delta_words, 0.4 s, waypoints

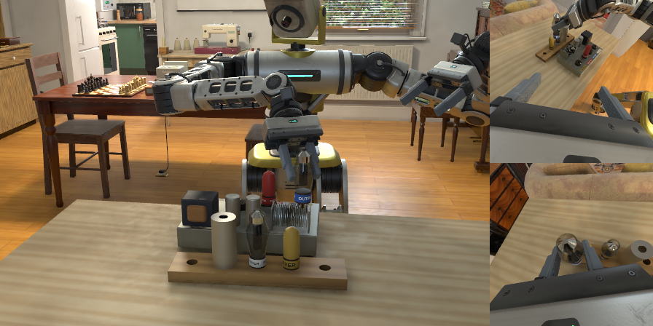R 109 336 969, 18 64 -75, -97 0 -24, 40. L 394 248 1174, -78 56 -28, -34 0 94, 110. Camera 1355, 0 31 95, 100 1 0

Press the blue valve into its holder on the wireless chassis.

R left 72 up 15 away 104 tipaway 1 ccw 25 close 39 L right 0 tipaway 0
